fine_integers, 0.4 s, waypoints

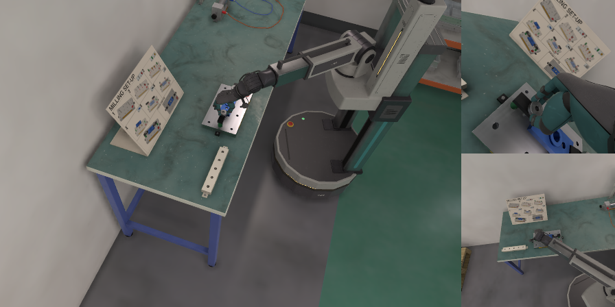R 707 318 91, 1 1 -100, 99 -16 1, 23, tips 10 27 122, 25 62 123, 5 68 124, -8 29 64, -17 31 57. Base. Camera 788 1432 1415, -7 -55 -83, -100 2 7
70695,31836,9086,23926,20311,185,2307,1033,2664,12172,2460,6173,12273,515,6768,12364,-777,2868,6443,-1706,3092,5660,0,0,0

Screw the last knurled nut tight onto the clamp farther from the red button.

70651,31785,9384,24117,20206,152,2695,1120,2409,12130,2374,6416,12288,593,7054,12344,-738,2863,6458,-1611,3093,5654,10,-6,-4
